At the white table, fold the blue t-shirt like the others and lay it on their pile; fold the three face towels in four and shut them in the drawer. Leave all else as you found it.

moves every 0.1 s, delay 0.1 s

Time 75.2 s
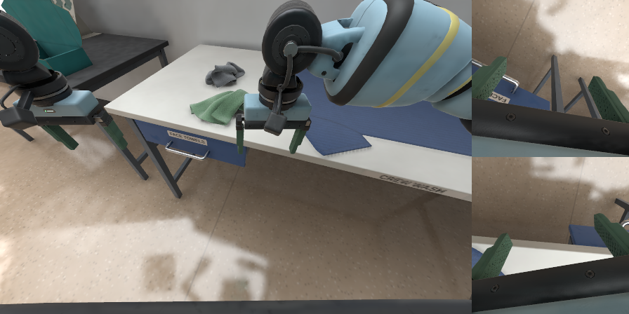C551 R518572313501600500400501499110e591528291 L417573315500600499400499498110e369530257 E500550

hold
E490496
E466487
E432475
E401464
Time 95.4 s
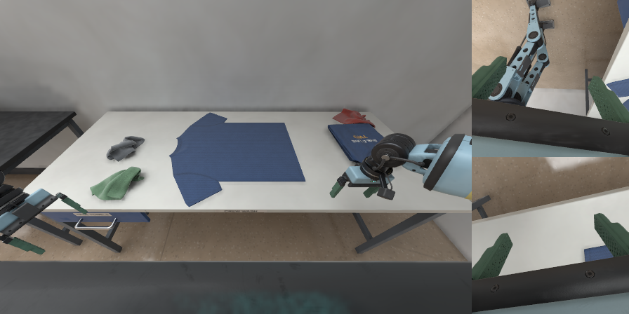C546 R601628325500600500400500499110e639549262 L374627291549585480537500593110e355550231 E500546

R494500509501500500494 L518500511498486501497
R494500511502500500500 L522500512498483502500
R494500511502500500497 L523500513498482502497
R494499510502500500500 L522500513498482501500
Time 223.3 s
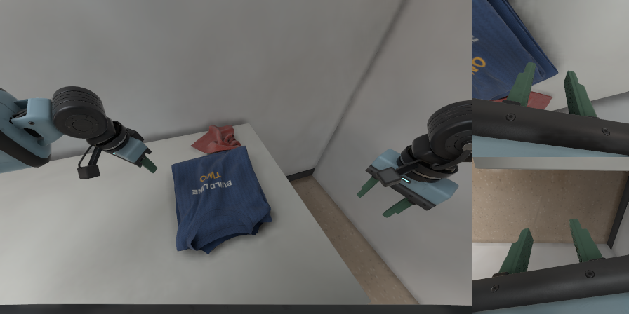C546 R584593298500600500447500584050e642544247 L434593327507597525408497538040e370540265 E500546

L493498526505486497500
L495500527505487497500e506497507
L505505531505490498500e513499515
L515511535505493499500
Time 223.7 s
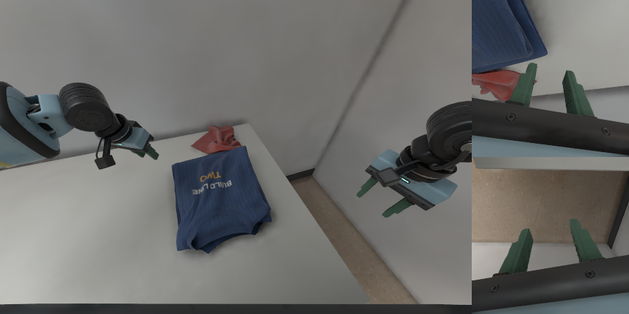C546 R584593298500600500447500584050e642544247 L432594340506594534402500519036e372541267 E500546

L521517536505494500500
L521516537506494500500
L521515537506494500500
L520515537506495499500e528507523
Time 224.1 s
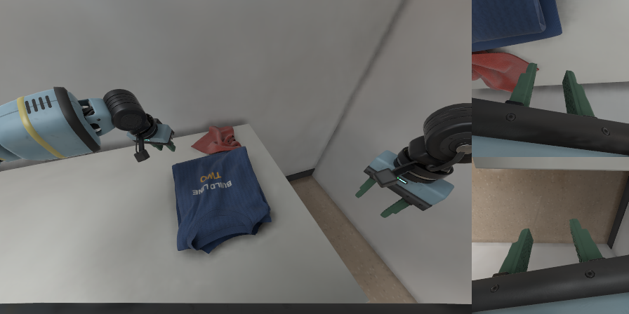C546 R584594298500600500446500584050e642544247 L440601355503591541400499510036e382544278 E500546

L521516537506495499500
L521515537505494500500
L521514537505494500500
L521515536506494500500
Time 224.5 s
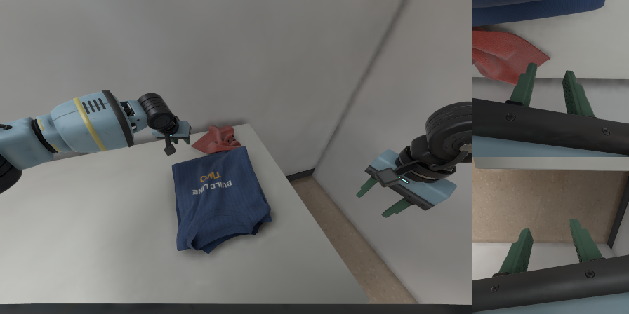C546 R584593298500600500447500584050e642544247 L448607371500588547400499501036e395547288 E500546

L520516536506494500500
L519516534505495500500
L512517524504497500500e529510508
L504519512502499500500e516509504
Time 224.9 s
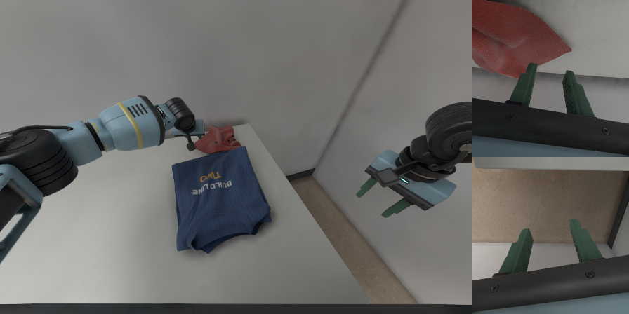C546 R584593298500600500447500584050e642544247 L456613386496584553400500493036e412553295 E500546

L498520506e508510501
L498520505e507511500
L499512503e505506500
hold
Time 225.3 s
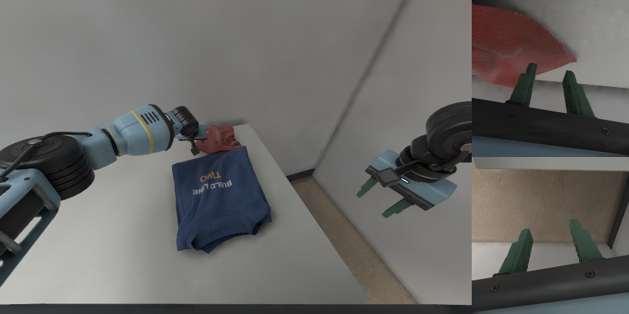C546 R584593298500600500446500584050e642544247 L456622389496584554400500493036e418558296 E500546

hold
L500501500
hold
hold
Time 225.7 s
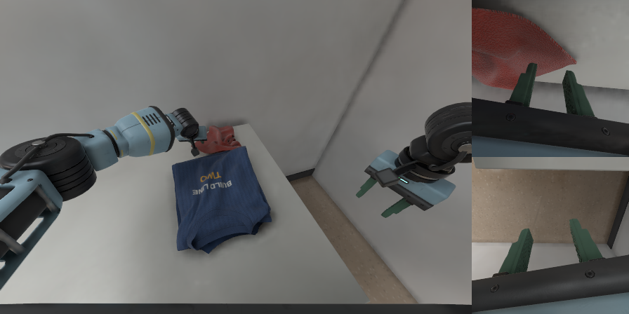C546 R584593298500600500446500584050e642544247 L456622389496584554400500493036e418558296 E500546

L500507501
L499515502
L498519503
L498517503
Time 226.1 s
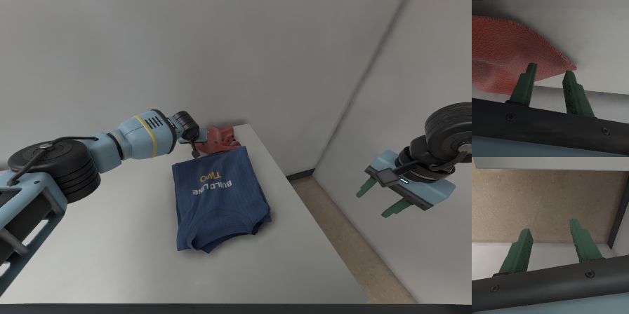C546 R584593298500600500446500584050e642544247 L455626390496584554400500493036e419560296 E500546

L499510502
hold
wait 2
L501502500500500500495
L502501500500500500490
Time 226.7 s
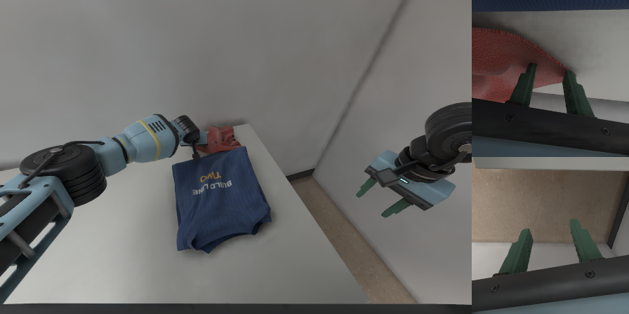C546 R584593298500600500446500584050e642544247 L455629390496584554400500493036e421563296 E500546

L504501500
L503502500500500500495
L503502500
L503501500499500500495
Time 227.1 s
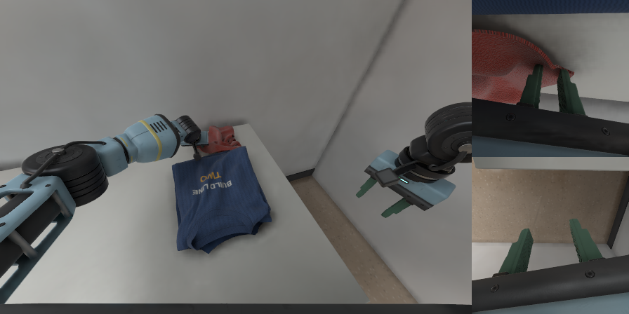C546 R584593298500600500446500584050e642544247 L456629390496584555400500493021e422563296 E500546

L504501500
L503501500500500500492
L504501500500500500492
L505502500500500500495
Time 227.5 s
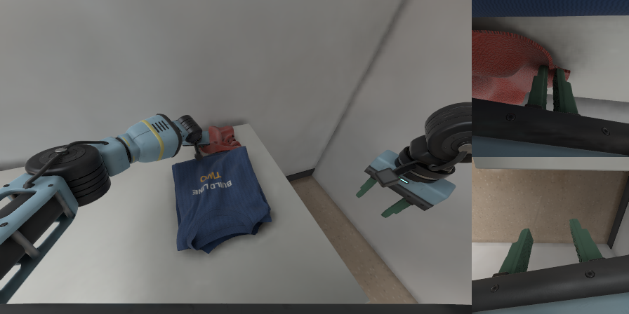C546 R584593298500600500446500584050e642544247 L458629390496584554400500493007e423563296 E500546

hold
hold
hold
L501498500500500500520
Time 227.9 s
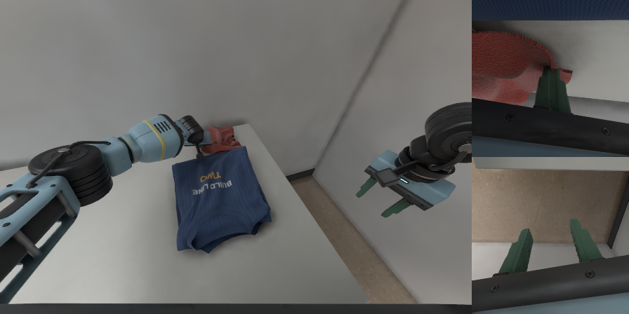C546 R584593298500600500446500584050e642544247 L459629391496584555400500493000e424563296 E500546

L501494500499500500532
L500493501497499500500
L499493501494498499532
L499494500493498499500
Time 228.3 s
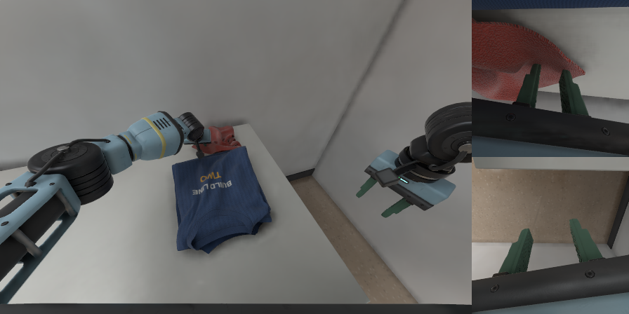C546 R584593298500600500446500584050e642544247 L459627391496585552400500492034e424562297 E500546

L499495500493498500515
L500495501493498500500
L500495500494497499500
L500497500496498499500
